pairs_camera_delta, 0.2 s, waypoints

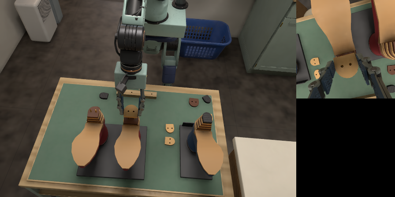R -61 38 797, -6 72 69, -100 -7 -1, 51. Base. Camera 932, 5 -58 -82

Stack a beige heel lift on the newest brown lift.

position x=+0 y=+5 z=+7 grip=-11 | base forward=+0 left=+1 turn_left=+0.0
